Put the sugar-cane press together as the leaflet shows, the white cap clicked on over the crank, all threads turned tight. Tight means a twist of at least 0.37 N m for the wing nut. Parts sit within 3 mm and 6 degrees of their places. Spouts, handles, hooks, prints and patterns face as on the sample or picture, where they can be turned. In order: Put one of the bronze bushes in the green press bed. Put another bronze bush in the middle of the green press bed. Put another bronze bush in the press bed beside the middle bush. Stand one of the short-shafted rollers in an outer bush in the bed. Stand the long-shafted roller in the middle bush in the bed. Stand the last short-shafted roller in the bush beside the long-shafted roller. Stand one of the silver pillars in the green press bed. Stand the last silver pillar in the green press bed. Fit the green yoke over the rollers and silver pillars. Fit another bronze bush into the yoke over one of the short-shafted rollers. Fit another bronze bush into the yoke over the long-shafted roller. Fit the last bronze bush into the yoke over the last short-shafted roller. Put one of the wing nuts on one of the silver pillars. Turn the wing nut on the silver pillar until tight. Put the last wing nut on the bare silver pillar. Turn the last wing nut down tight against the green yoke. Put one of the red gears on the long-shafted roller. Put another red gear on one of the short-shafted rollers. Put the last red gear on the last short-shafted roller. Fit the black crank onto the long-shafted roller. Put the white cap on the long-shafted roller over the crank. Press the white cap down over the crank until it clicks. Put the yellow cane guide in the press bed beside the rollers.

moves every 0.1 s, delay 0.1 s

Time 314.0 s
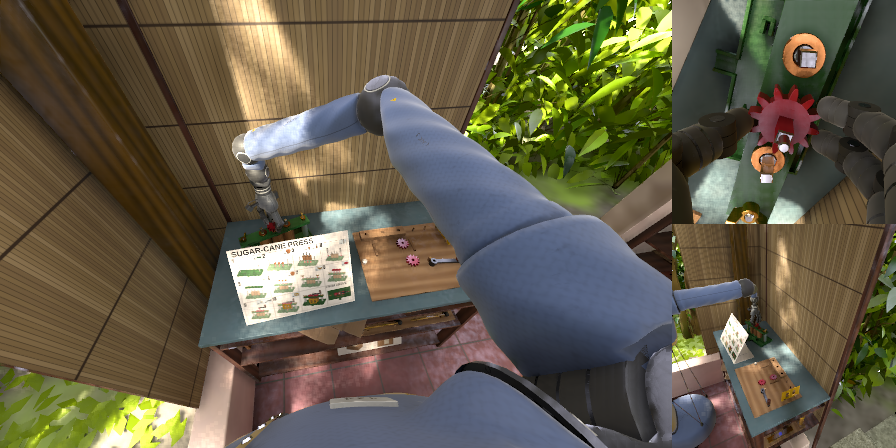C546 R433674417501600501432500574050t500463676i515536678m485535678e527544383 E487546

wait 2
R499500498t500507499i500495499m500496499
Rt500503500i500498500m500499500
Rt500499500i500501500m500501500
Rt500498500i500502500m500502500
Rt500497500i500503500m500503500
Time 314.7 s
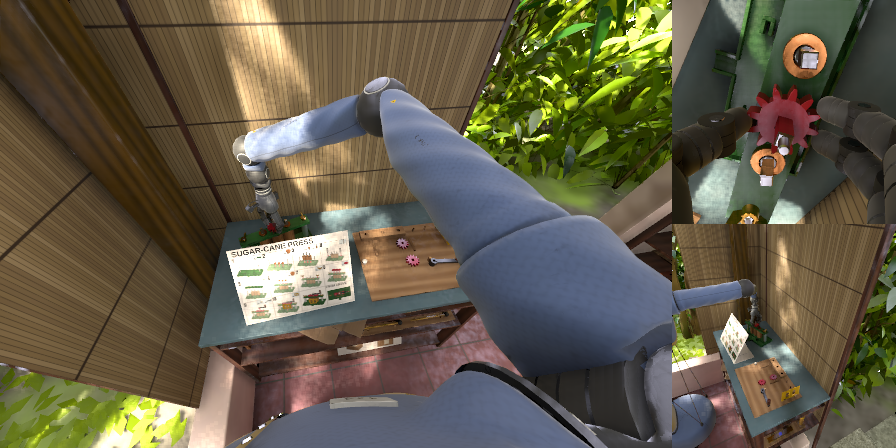C546 R433675417500600501432500574051t500462677i515536678m485535678e527545383 E487546

Rt500496500i500504500m500504500
Rt500495500i500505500m500506500
Rt500497499i500503500
hold
hold
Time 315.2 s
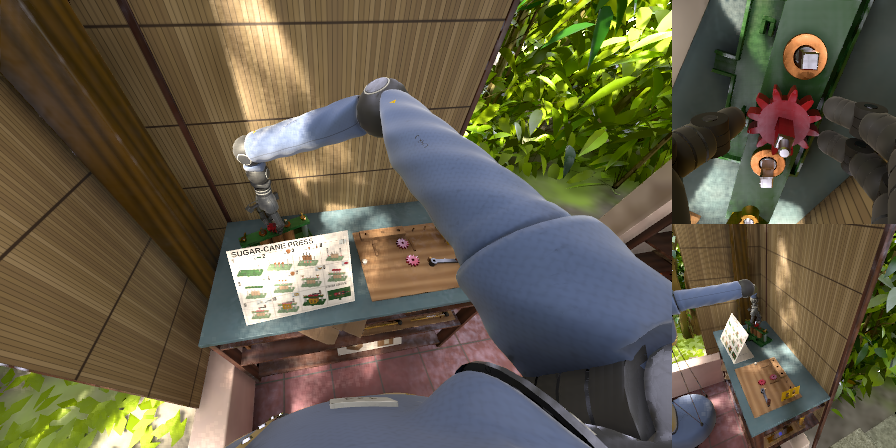C546 R433675417500600501432500574063t500456676i515541678m485541678e527545383 E487546

Ri500501500
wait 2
R499495499
R500489499500499500500
R502480498
R506473497500499500500
R516466497500497500500
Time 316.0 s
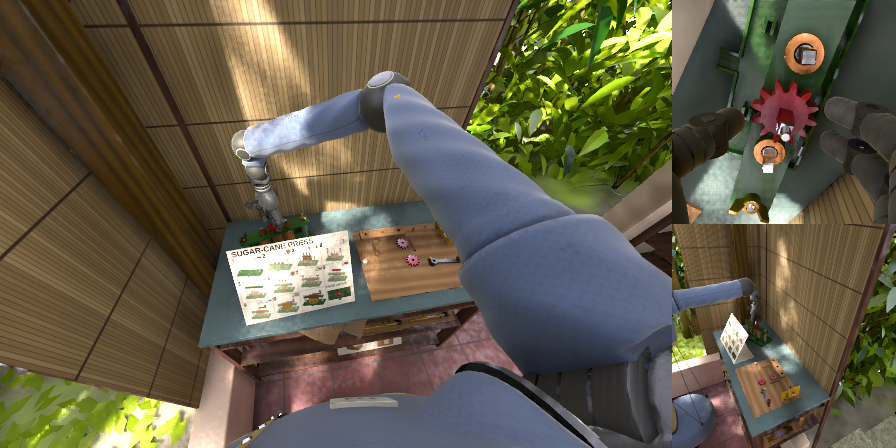C546 R434669417500600501432499573064t500456676i515542678m485542678e529542383 E487546

R526462496500495500500e527474502
R536464496500494500500e535471501
R543469496499493499500
R549481497499493499500
R552491499499493500500
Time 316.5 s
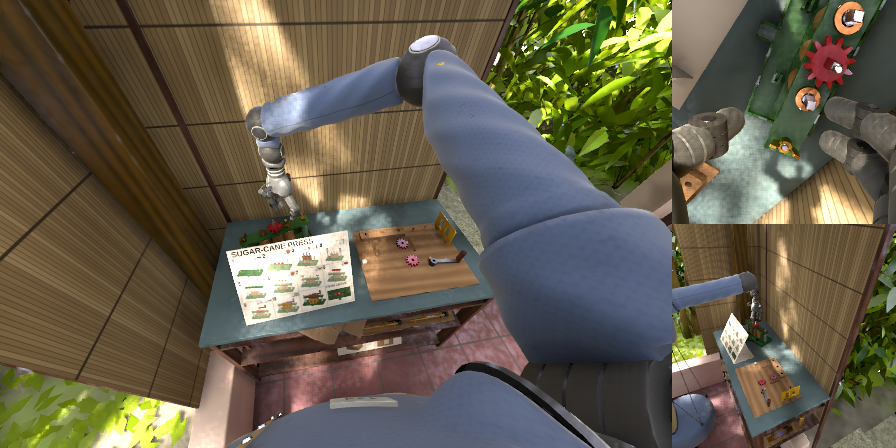C546 R452652416500600501424499565064t500456676i515542678m485542678e547528384 E487546

R554504501499494499500e546497499
R553512501499494499500e541500498
R550517501500494499500
R550518501500494499500
R551519500500494500500e543510495
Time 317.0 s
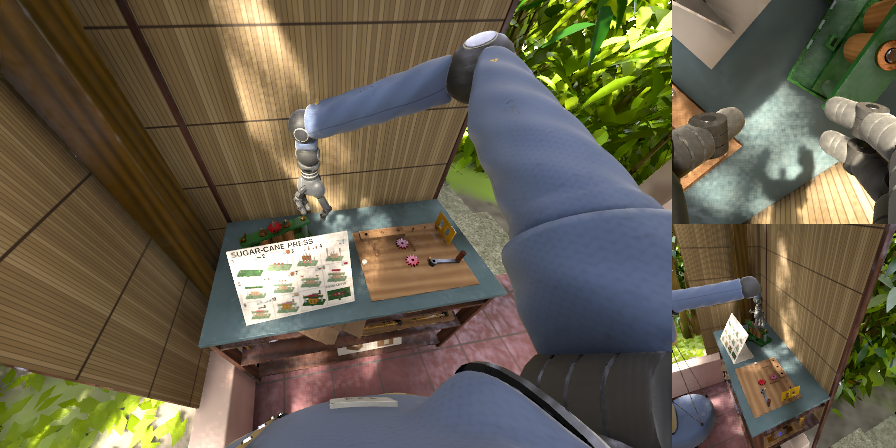C546 R480657416500600501417500556064t500456676i515542678m485542678e572526383 E487546

R551519498499494500500e541510494
R552519497500494499500e541508492
R551519496500494500500e539509491
R551518495500494500500e541509489
R550518493500494500500e540510488
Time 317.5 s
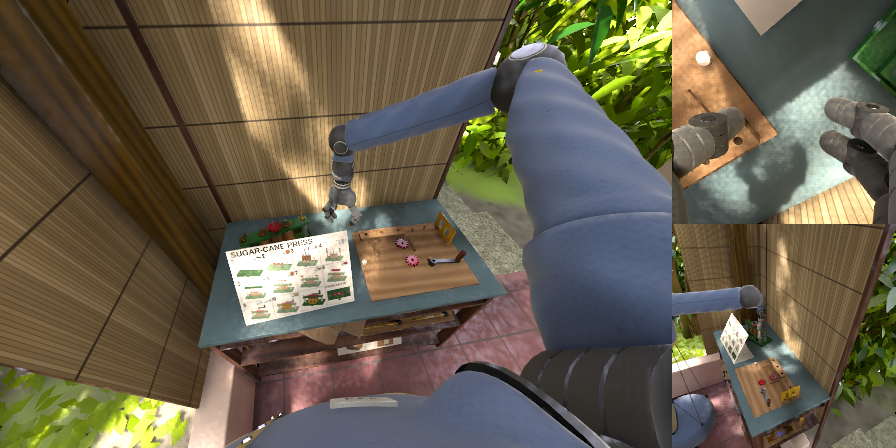C546 R509668416500600501411499546064t500456676i515542678m485542678e595530378 E487546

R550519492500494499500e539510487
R550519491500493499500
R550519489499492500500e546523482
R550518487500492500500e548527479
R550519486500493499500e547529477
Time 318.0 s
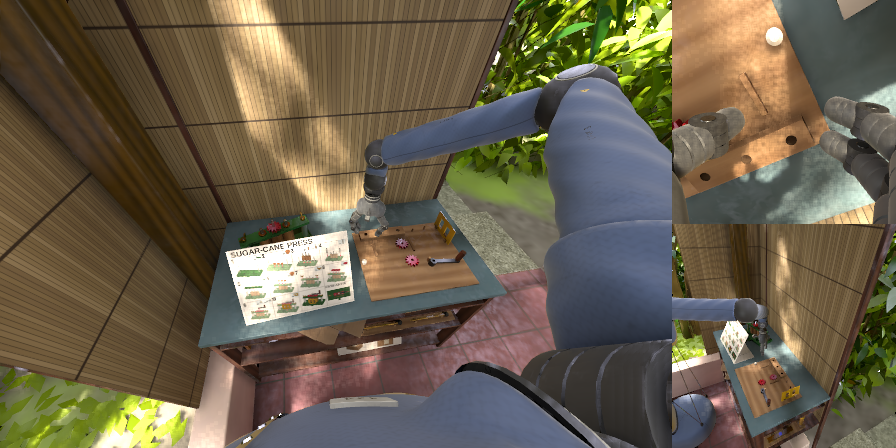C546 R536679411499600500406499533064t500456676i515542678m485542678e618537370 E487546

R550518485500493499500e542526476
R549519484500492499500e539517475
R548519483500492500500
R547517483500494500500e539522470
R546517484500495500500
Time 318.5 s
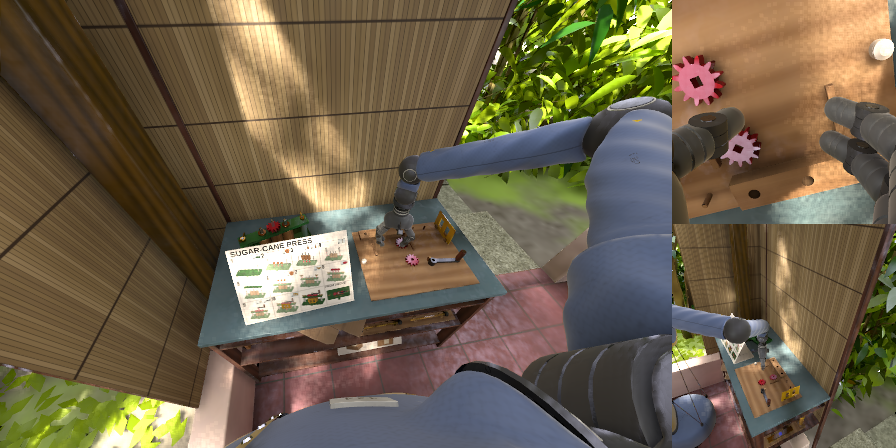C546 R563690404500600500402500520064t500456676i515542678m485542678e641547357 E487546

R542517485500495499500
R534515488500495499500
R524512491500495500500
R516509494500496500500
R511506496500497500500
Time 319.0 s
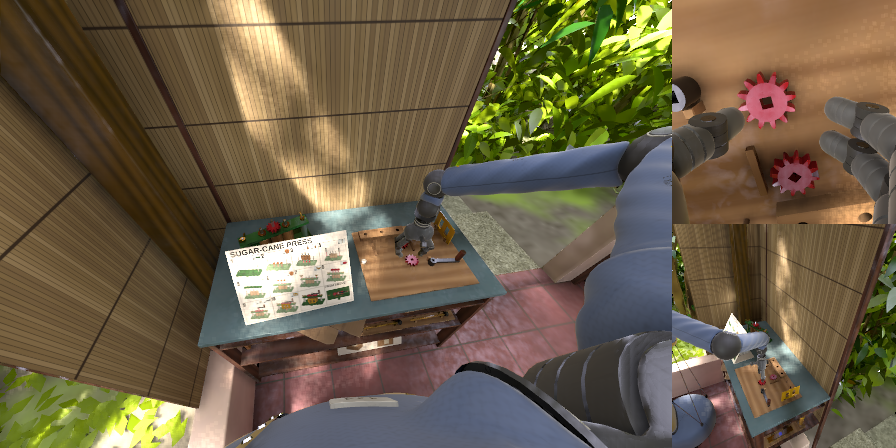C546 R582699398499600500401499510064t500456676i515542678m485542678e655554344 E487546

R507504497500498500500
R504502498
R502500498500499499500
R501499498
hold
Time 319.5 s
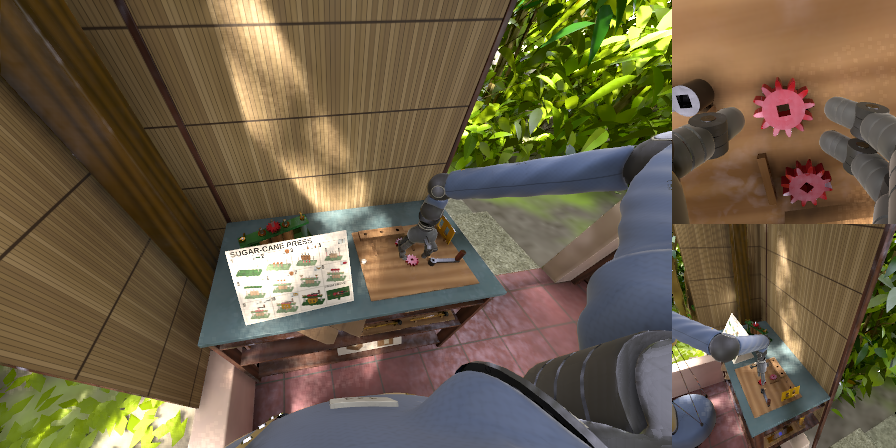C546 R585701397500600499400500507064t500456676i515542678m485542678e657555342 E487546

hold
R499501499e499500501
R500504499501500500500
R500509499e501509499
R500513499e502519497
R500512499e502517497
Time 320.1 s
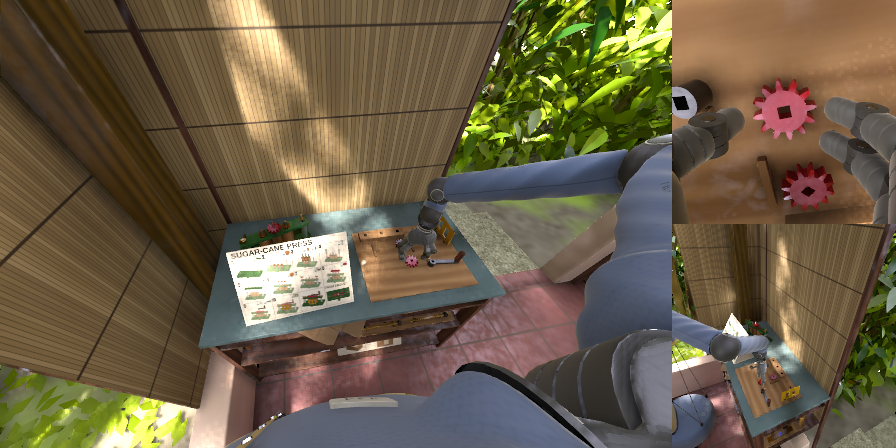C546 R585704397500600500400500507064t500456676i515542678m485542678e657557342 E487546

R500509499e500506500
R499508499
R499503499
R499501499
Rt500500501i500501501m500501501
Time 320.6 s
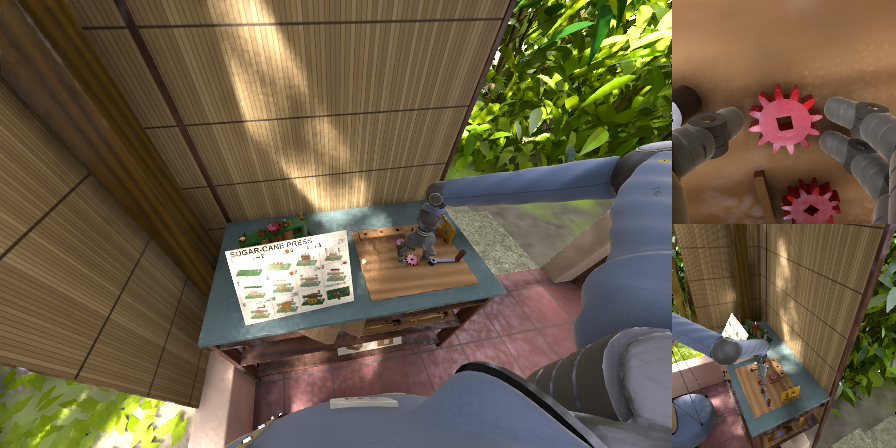C546 R585709397500600500400500507064t500456676i515542677m485542678e656561342 E487546

hold
Rt500504501i500497501m500497501
R500500498500500500500t500505500i500495500m500495500
Rt500505500
Rt500506500i500495500m500495500
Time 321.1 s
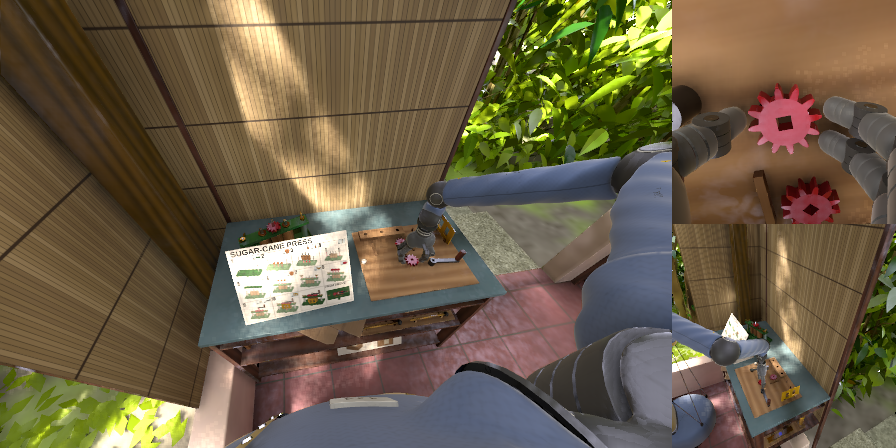C546 R585709397499600500400499507060t500458677i515540678m485540678e657561342 E487546

Ri500500501m500495500
Rt500506500m500495500
R499501499t500502499i500499500m500499500
Rt500505498i500496499m500497499
Rt500509498i500493499m500494499
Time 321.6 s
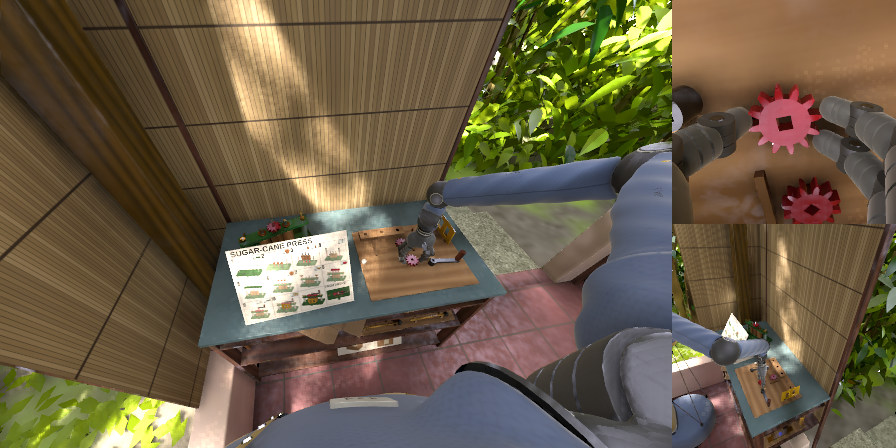C546 R585709397499600500400499507053t500462677i515538678m485536678e657561342 E487546

Rt500511498i500492499m500493499
hold
Rt500510498i500491499m500493499
Rt500510498
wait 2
R500496498
R498492499
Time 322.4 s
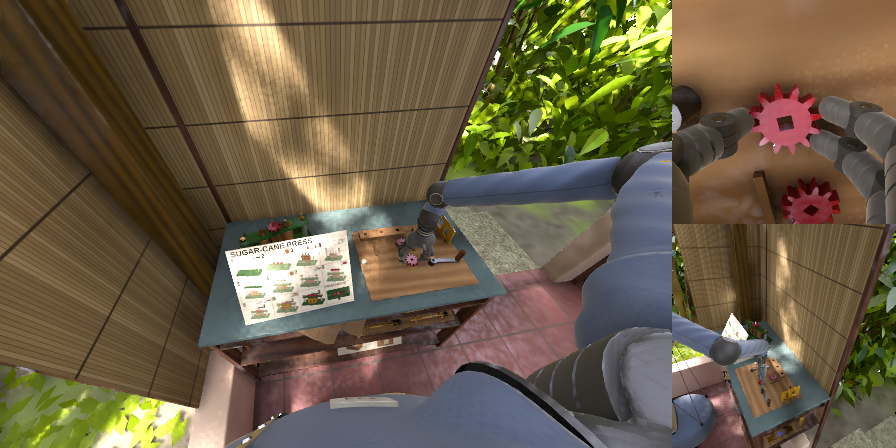C546 R585709397499600500400499507049t500464676i515537678m485534678e657561342 E487546

R492487501501503500500
R484482504501507500500
R475479508500509499500
R466479512500509499500e478495522
R458481515500508500500i500490498e473494526
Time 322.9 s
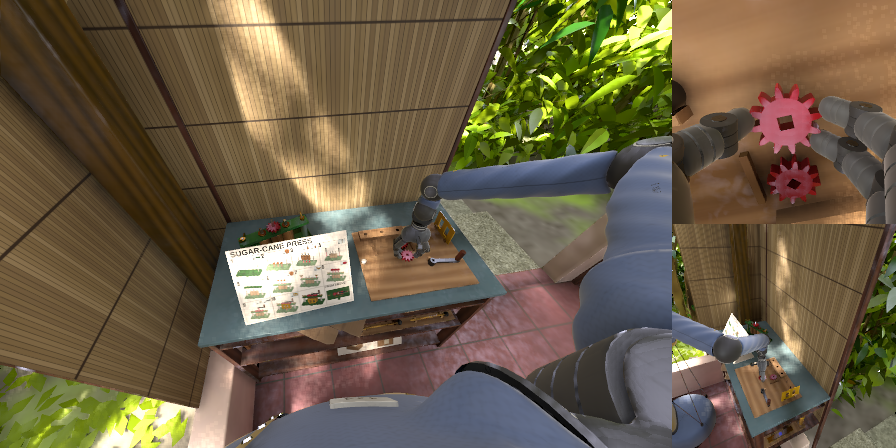C546 R575701401500600501402500519049t500464676i515537678m485534678e652559347 E487546

R454481517500508500500
R453480518500508500500
R452480518500509500500
R452481517500510500500
R451481517500511500500e463497525
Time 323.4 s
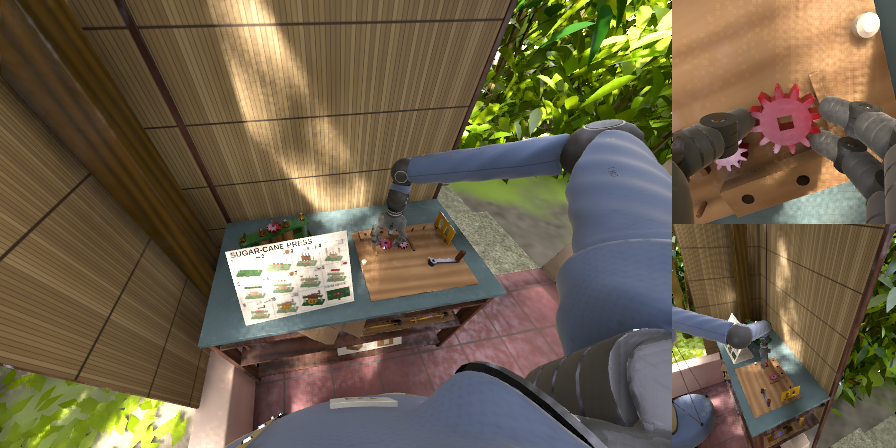C546 R553693410500600500406500533049t500464676i515537678m485534678e638557358 E487546

R451480515500511500500e462495524
R450480514500511500500e462497522
R451481512500511500500e460499522
R450481511500511500500e460499520
R450481509501511500500e460497518
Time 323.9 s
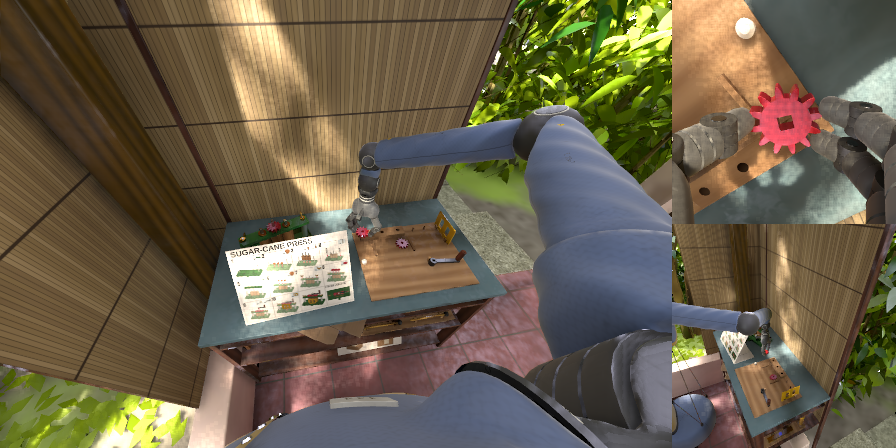C546 R527683418500600500415500552049t500464676i515537678m485534678e617555371 E487546

R449481508501511500500
R449479507501510500500e456487516
R449483504500510500500e453484515
R448479504500511500500e453484513
R448480503500511500500e452481511
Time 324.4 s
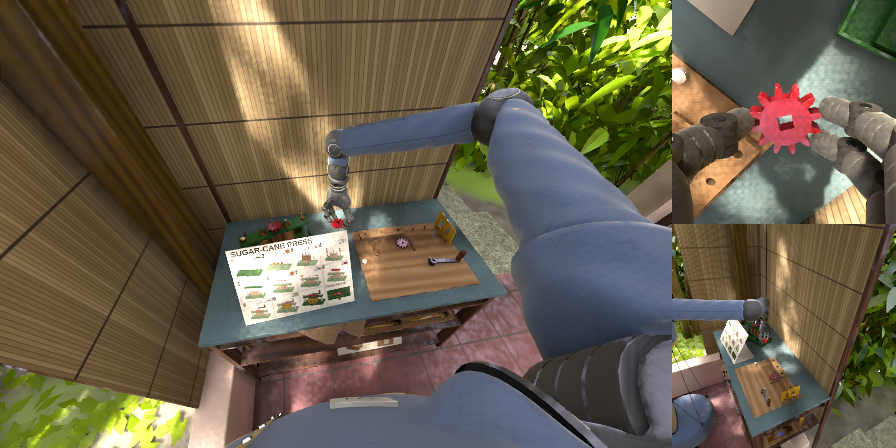C546 R500674422501600500427501568049t500464676i515537678m485534678e594549380 E487546

R449481501501511500500e451485509
R449481500501510500500e452490507
R450482499500509501500e453482504
R452484499500508501500e451485503
R457485500501507500500e458496502
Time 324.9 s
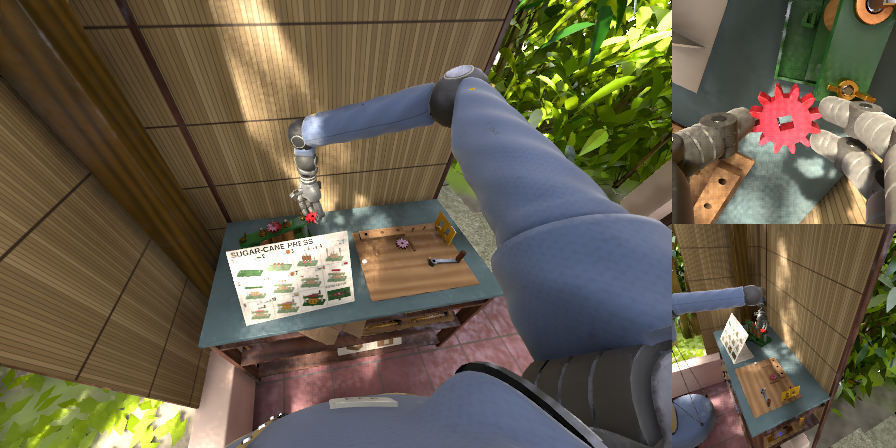C546 R473665423501600500441501581049t500464676i515537678m485534678e568540385 E487546

R463489499501506500500e466502501
R473495499500506501500e476504500
R482497500500506501500e482505500
R489499500500505500500
R491499498501504500500
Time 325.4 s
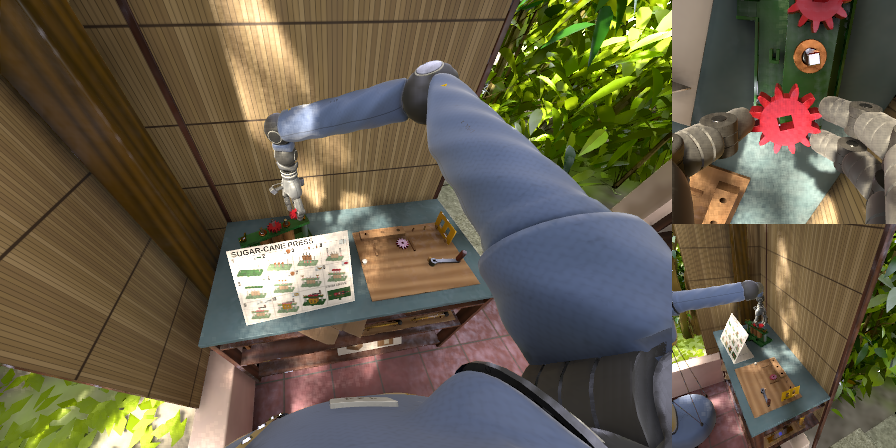C546 R458662424501600499452501588049t500464676i515537678m485534678e553538385 E487546

R493499498
R495498499500501500500
R497498499500501500500
R498498499
hold
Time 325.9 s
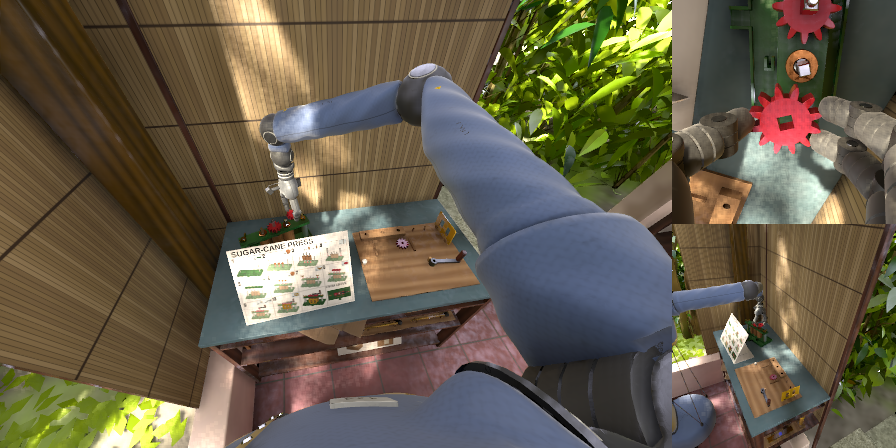C546 R455663424501600500455500589049t500464676i515537678m485534678e549539385 E487546

hold
hold
R495500498
R490501498
R486503498500501500500
R484504497
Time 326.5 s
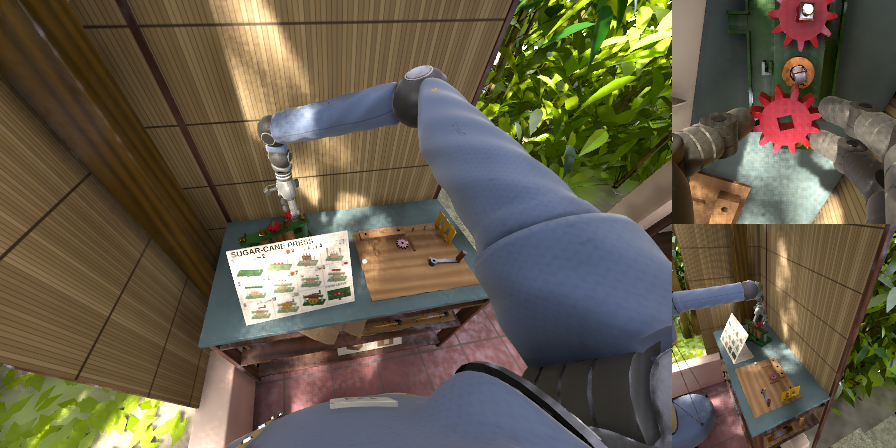C546 R452663424501600500455500589049t500464676i515537678m485534678e547540385 E487546

R483504497
R484504497
R489504498
R494505498500500501500
R498504499
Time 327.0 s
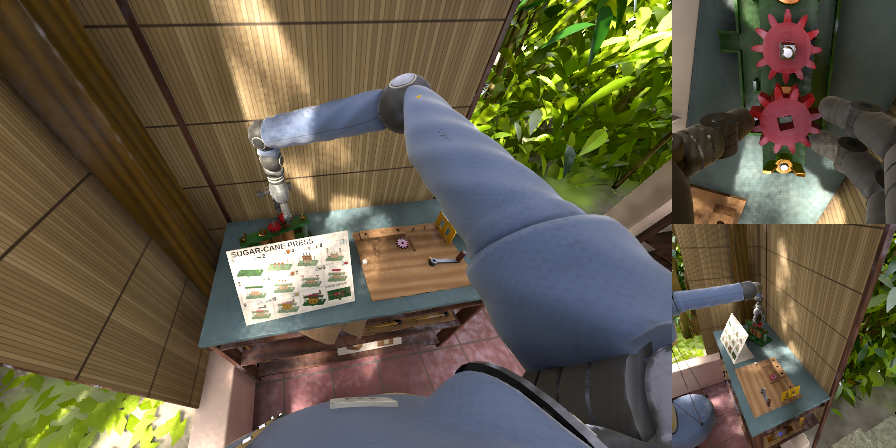C546 R445667423501600500456501590049t500464676i515537678m485534678e540543385 E487546

R500504499
R500504499
R499505498
R499505498e493504499
R499505498
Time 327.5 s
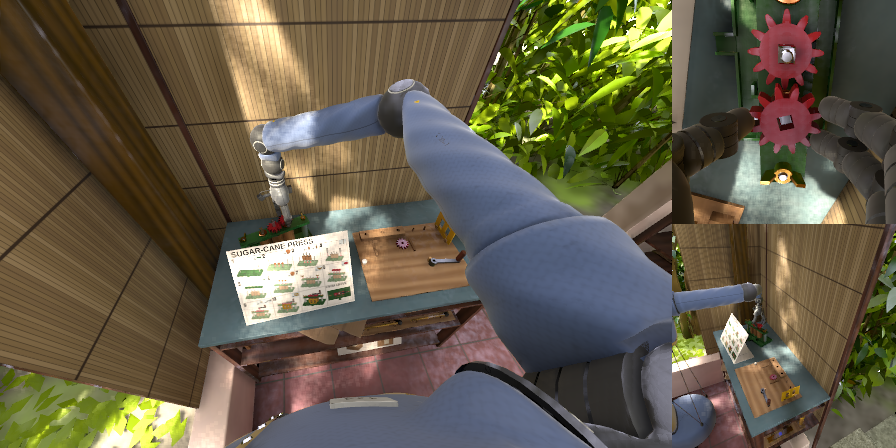C546 R445671423500600499456500590049t500464676i515537678m485534678e540546385 E487546

R499505499
R500506498
R500505499
R499504499
hold
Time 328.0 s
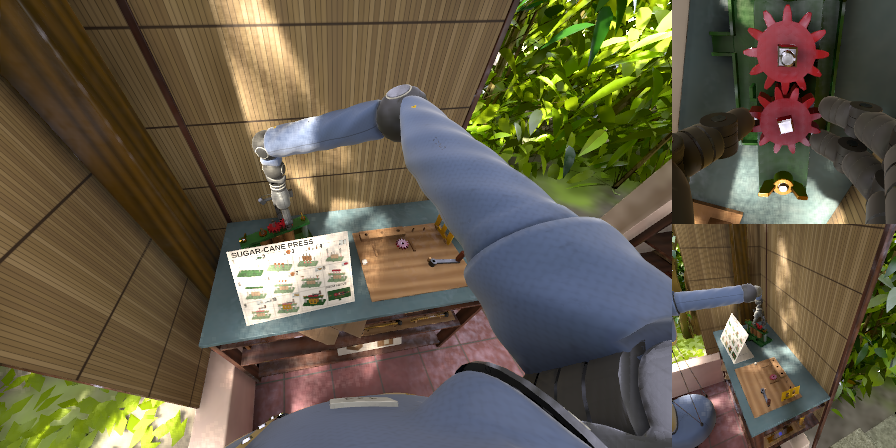C546 R445675423500600499456500590049t500464676i515537678m485534678e539549385 E487546

R499499498
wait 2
R499500499t500507499i500492498m500496499
Rt500502500i500497500m500499500
Rt500499500i500501500m500501500
R500500498t500498500i500502500m500503500
Rt500497500i500504500m500504500
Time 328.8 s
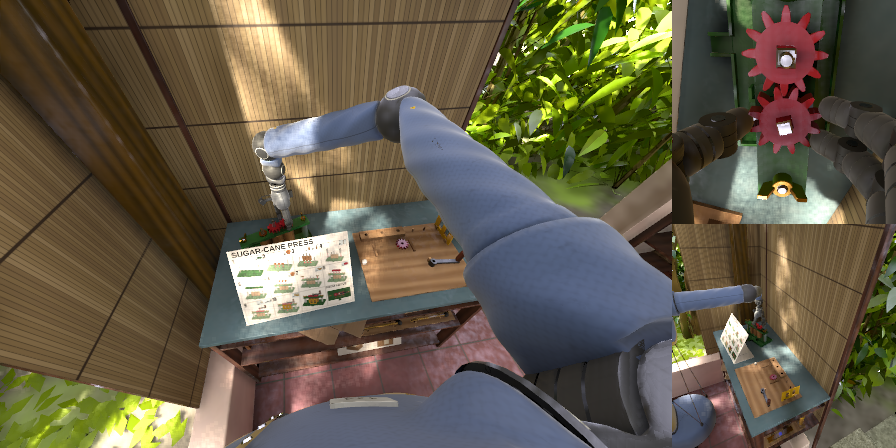C546 R445675424500600500456500590051t500463677i515538678m485534678e539549385 E487546

Rt500496500i500504500m500505500
Rt500495500i500505500m500507500
Ri500502500m500505500
hold
Ri500499500
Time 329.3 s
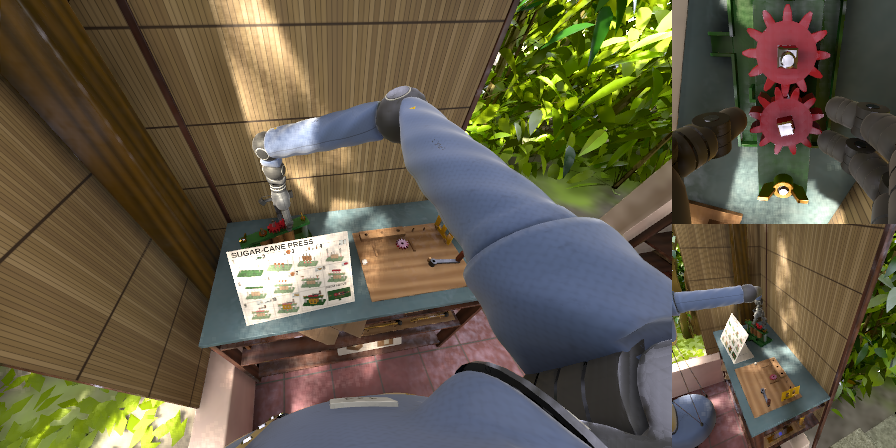C546 R445676423500600499456500590062t500457677i515543678m485541678e539549385 E487546

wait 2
R499494499
R499489499500499499500
R501482498500498499500
R503477498500496500500t500501500
R511478499500490500500t500504499i500497499m500498500e510483500
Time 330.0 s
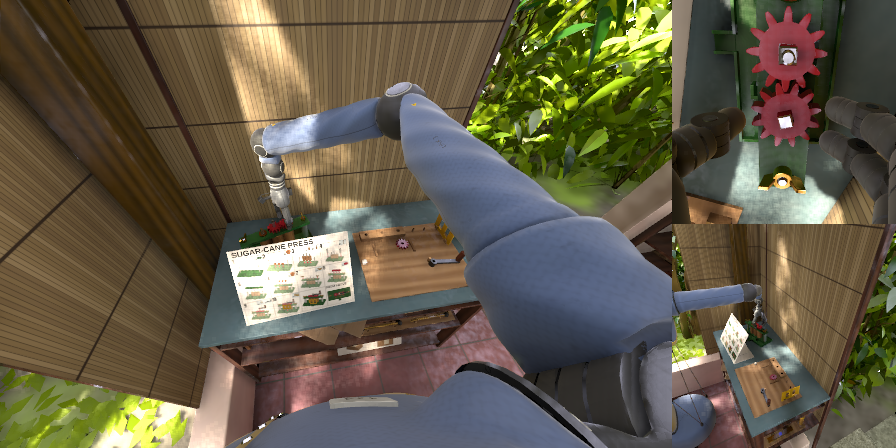C546 R445672423500600500454501589063t500457677i515543678m485542678e539547385 E487546

R520483499500484500500t500501500i500498500
R526488498500482500500t500504500i500497500m500497500
R532493498499482500500t500499500i500499500m500499500
R538499498499481500500e531491500
R543504498500481500500e535492499
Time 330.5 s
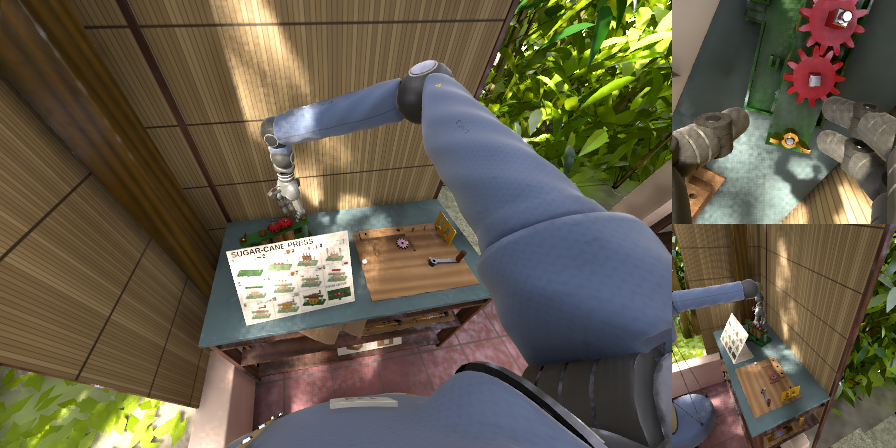C546 R457664423500600500432500573057t500460677i515540678m485540678e551537385 E487546

R543506498500482500500e534497499
R543509498499483499500e533499498
R541510499500483499500e529500498
R540510498500482500500e530500497
R540509498500481500500e530498496
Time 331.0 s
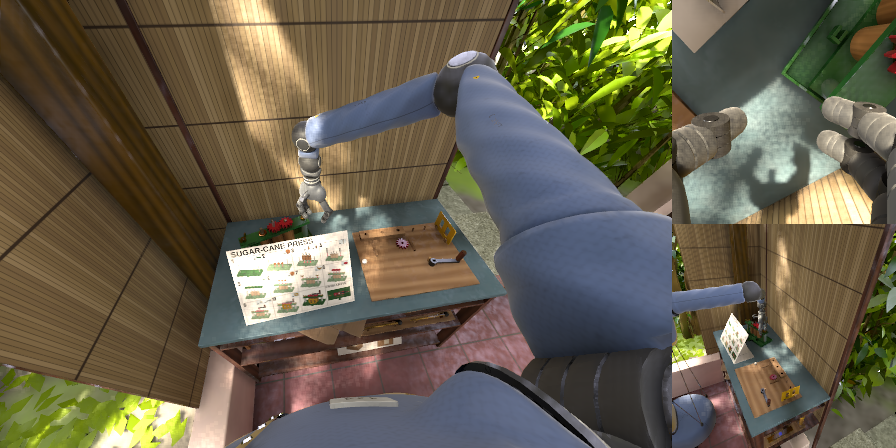C546 R480668423500600500411500546059t500458676i515540678m485540678e570534384 E487546

R541509498500481500500e529499495
R540509498500482500500e527500495
R540510498500482499500e526501495
R540509499500481500500e526500494
R541510498500481500500e531508493
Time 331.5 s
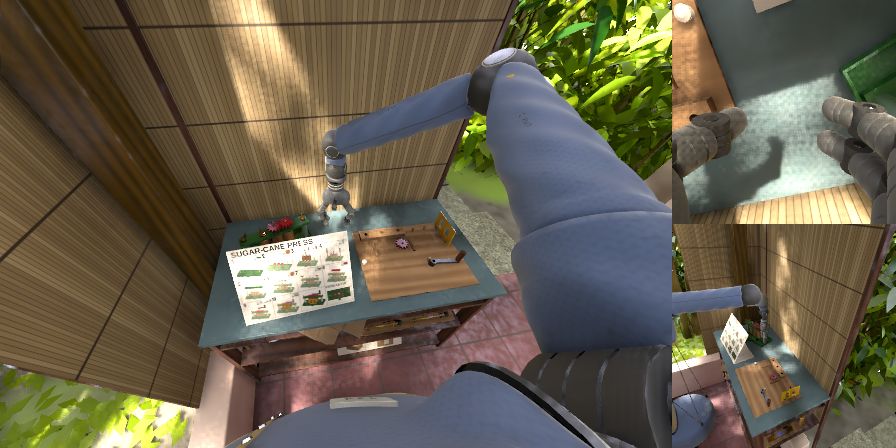C546 R504675423500600500400500508059t500458676i515540678m485540678e590532380 E487546

R540509498500482500500e534514492
R540509498500482499500e531514492
R540510498500481499500e534516490
R539510498500481500500e533515489
R540510498500481500500e529510489
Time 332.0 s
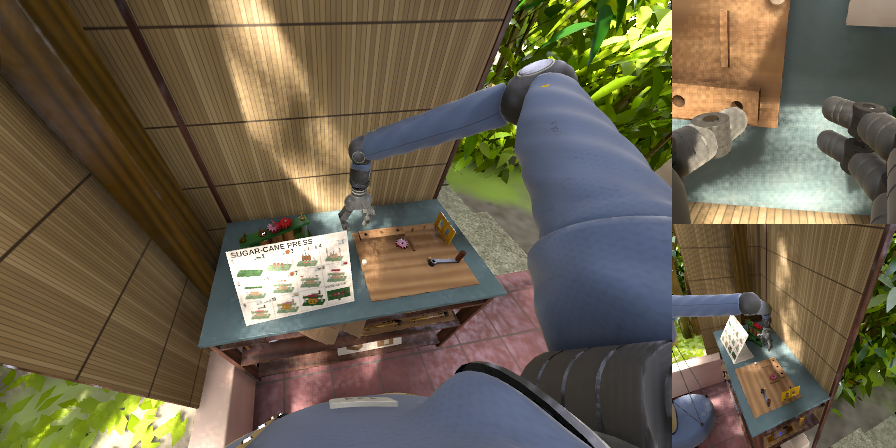C546 R524680422500600500403500476059t500458676i515540678m485540678e605537376 E487546

R539508498500482499500e530512488
R540509498500482499500e531517487
R541510498500481500500e527511487
R541510499500482500500e529512485
R542510498500483500500e531517483
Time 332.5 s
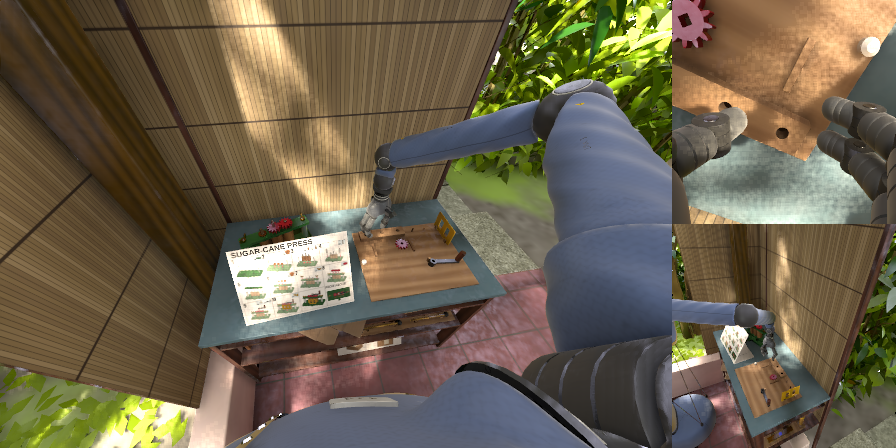C546 R549687422500600499420499441059t500458676i515540678m485540678e625543367 E487546

R544512498500482499500
R543515498501482499500e526514484
R537516498501482500500
R533516498500482500500e518516488
R523514498500484500500
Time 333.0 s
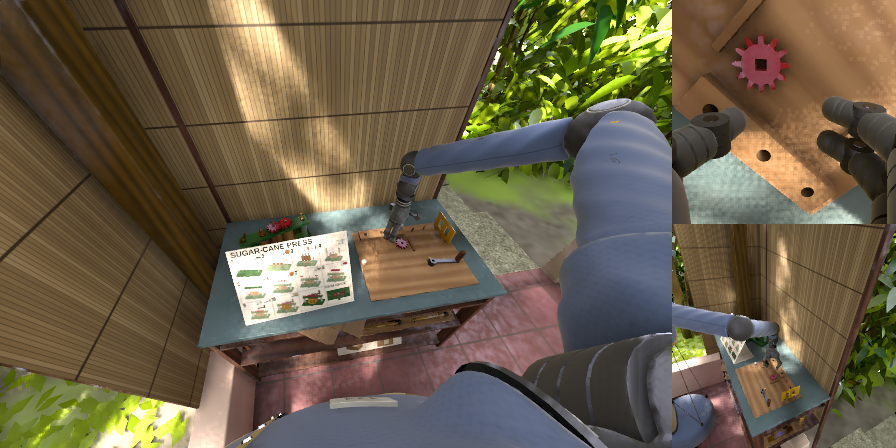C546 R571695422500600500444500417059t500458676i515540678m485540678e638550358 E487546

R515511498500488500500
R509507499501491499500
R506505499501494499500
R503502499500496500500
R502501499500498500500
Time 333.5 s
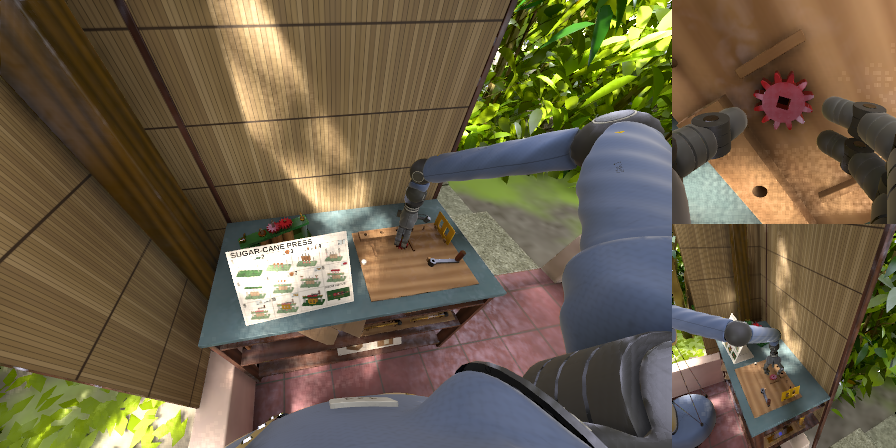C546 R578701422500600500460500408059t500458676i515540678m485540678e640553357 E487546

R501500499500499500500
hold
hold
hold
R499500498
R499504498
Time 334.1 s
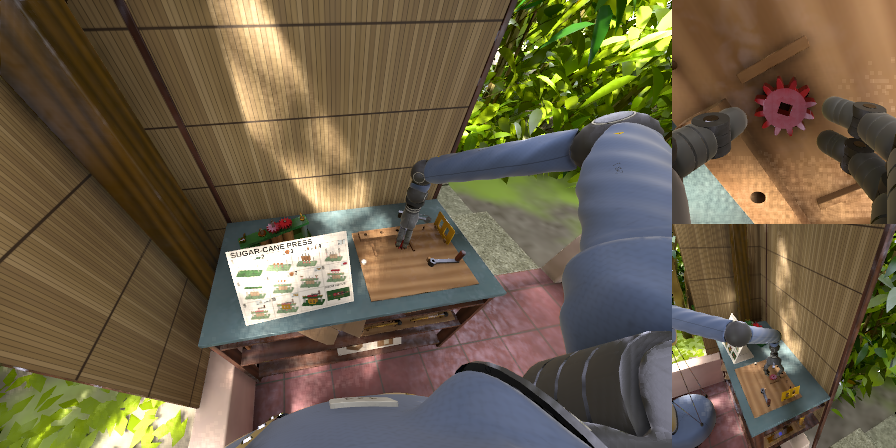C546 R578702422500600499462499407059t500458676i515540678m485540678e640553357 E487546

R499509498501500500500
R499512497e503520497
R500512497
R501510497
R499506499
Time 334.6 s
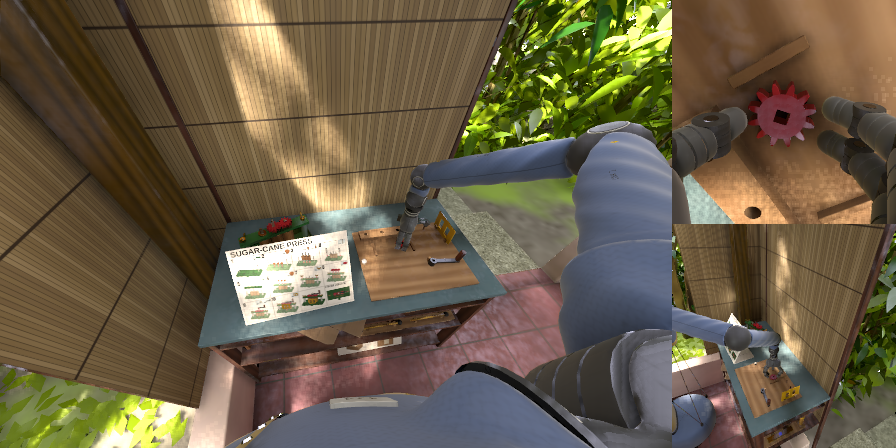C546 R579707421500600500462500407059t500458676i515540678m485540678e641558356 E487546

R499504499
R499501499
hold
Rt500504500i500496500m500496500
Rt500505500
Ri500496500m500496500
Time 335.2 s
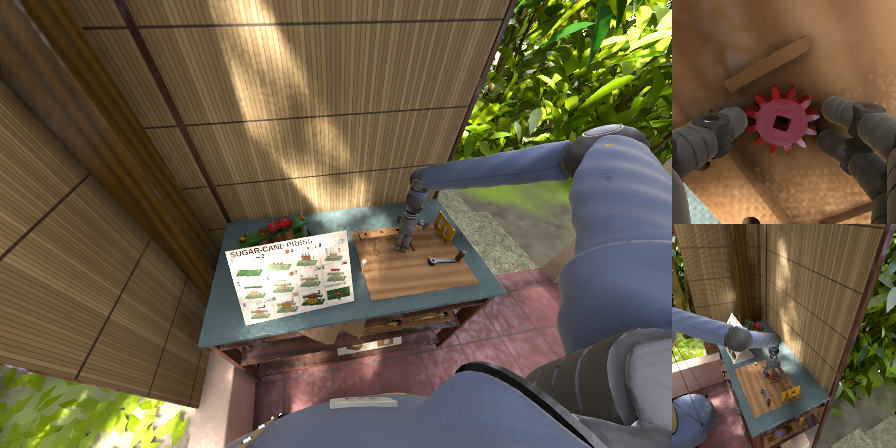C546 R578709421500600500462500407057t500459676i515539678m485539678e640559357 E487546

Rt500498500i500496500m500496500
Ri500501500m500496500
Rt500498500m500496500
Ri500501500m500496500
Rt500502500i500499500m500499500
Rt500506499i500496499m500497499
Rt500510498i500493499m500494499
Ri500493499m500493499
Rt500509498i500492499m500492499
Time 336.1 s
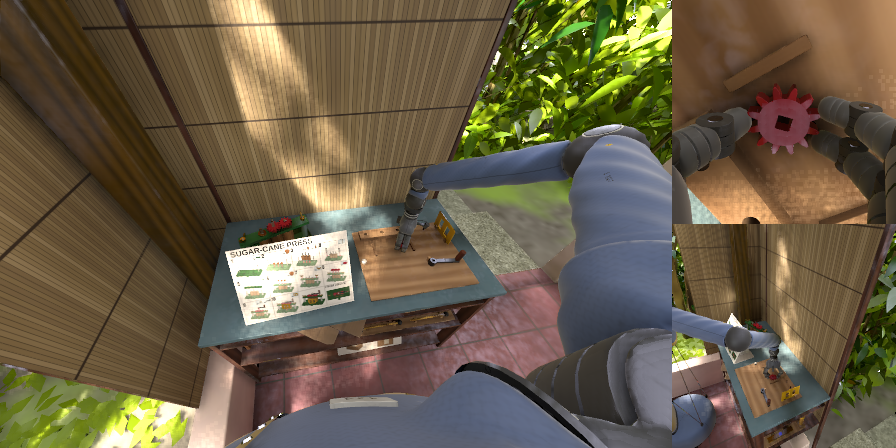C546 R578709421500600500462500407050t500462676i515537677m485534677e640559357 E487546

Ri500491499
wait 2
R500495499t500509498i500491499
R498490499
R493484499501504500500
R485479498501508500500
